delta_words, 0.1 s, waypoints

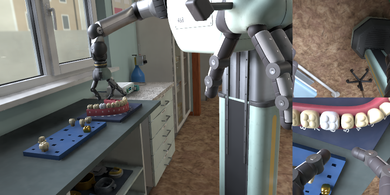R -228 284 1204, -1 100 0, 100 0 7, 30, tips 0 -25 145, 23 100 132, 0 23 147, -23 102 129. L 131 91 324, 0 100 0, -43 0 90, 126, tips 0 76 145, 23 -74 147, 0 -74 147, -23 -74 147. Base. Camera 403, -2 24 97, 100 7 0

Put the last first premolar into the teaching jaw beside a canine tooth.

R left 62 down 6 near 91 cw 18 open 1t500500500i500502498m500500500r500499501 L right 1 tipaway 0 B500501501
